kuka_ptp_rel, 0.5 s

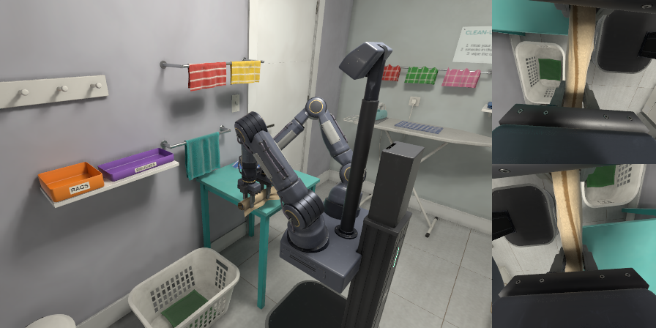R joints -22 44 7 104 -32 47 -36, 414 -20 83, -1 0 -100, 100 -2 -1, 28. L joints -10 38 10 110 -37 45 -44, 417 98 82, 0 0 -100, -100 2 0, 30. Torso joints 442. Base. Camera -354 950 796, 62 -67 -40, -73 -68 1

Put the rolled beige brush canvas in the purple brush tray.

R: GRIP(24.4)
L: GRIP(26.2)
SET_base({forward 0.6, left 6.0, turn_left 0.00})
